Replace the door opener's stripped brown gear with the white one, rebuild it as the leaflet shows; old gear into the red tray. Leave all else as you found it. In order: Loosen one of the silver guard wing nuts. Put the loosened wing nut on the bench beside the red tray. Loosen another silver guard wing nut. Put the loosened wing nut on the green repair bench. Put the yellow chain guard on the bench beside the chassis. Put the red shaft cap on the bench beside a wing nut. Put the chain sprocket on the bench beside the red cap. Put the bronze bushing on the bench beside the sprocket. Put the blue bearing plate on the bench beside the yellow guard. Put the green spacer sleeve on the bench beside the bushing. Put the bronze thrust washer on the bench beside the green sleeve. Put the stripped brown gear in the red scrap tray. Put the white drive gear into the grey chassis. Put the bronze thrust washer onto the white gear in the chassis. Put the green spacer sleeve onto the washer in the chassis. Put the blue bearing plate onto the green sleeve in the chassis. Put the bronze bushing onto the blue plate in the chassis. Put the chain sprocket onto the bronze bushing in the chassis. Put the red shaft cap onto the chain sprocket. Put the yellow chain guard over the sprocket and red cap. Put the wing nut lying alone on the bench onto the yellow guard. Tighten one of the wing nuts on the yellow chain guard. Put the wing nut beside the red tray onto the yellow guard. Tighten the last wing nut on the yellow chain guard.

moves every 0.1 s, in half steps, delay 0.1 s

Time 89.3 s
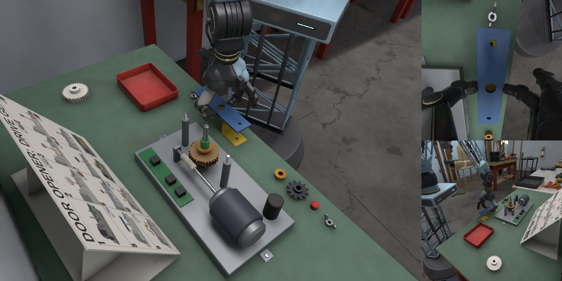C548 R519655420503600502579496561044t500463660i530594676m500530659r470600675e505490482

hold
R500502500500502500500t500510497m500483493r500499500
Rt500503499m500494498
R500500500t500500501m500499500r500501500
Rm500501500
Rt500500501
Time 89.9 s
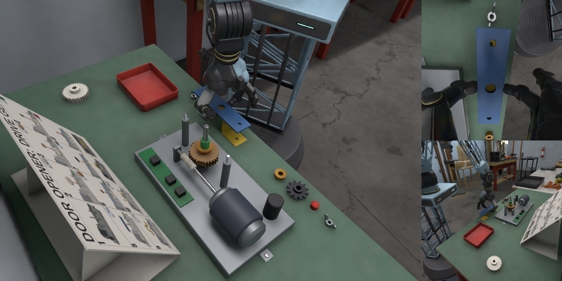C548 R519655420503600502580497560046t500462660i530594676m500531660r470600675e506489481

Rt500500502r500499500
Rt500497506m500502500
Rt500492510i500510495m500508509r500508495
Rt500494507i500519489m500510511r500515491
Rt500497503i500520488m500506507r500516490
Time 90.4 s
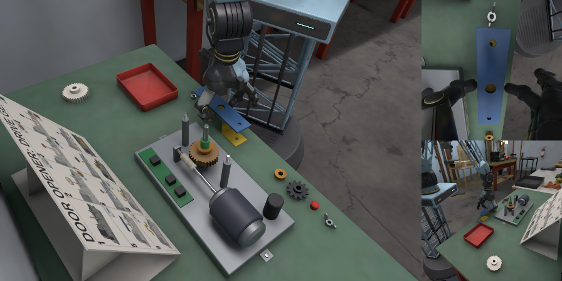C548 R519655420503600502580496560059t500456669i530600674m500538665r470604672e505490481

Rt500501499i500518488m500501502r500513491
Rt500503496i500512491m500499499r500508493
R500502500t500501497i500508494r500505495
Rt500502497r500505496
Rr500510492
